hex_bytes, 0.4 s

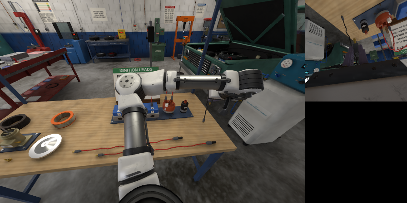R 308 313 420, 11 75 65, -98 -1 17, 15. Base. Camera 654, 0 62 79, 100 0 0

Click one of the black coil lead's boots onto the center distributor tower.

804B57A877006B4718FFF800800800
